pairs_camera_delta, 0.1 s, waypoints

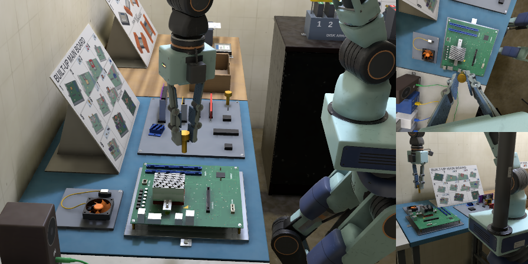R -27 1 1051, -4 88 47, 89 -18 41, 22. Base. Camera 727, 3 -88 -48

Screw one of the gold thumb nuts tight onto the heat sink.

position x=-26 y=+61 z=+27 rotation rx=-0.2 ry=-0.6 rz=-0.4 grip=-3
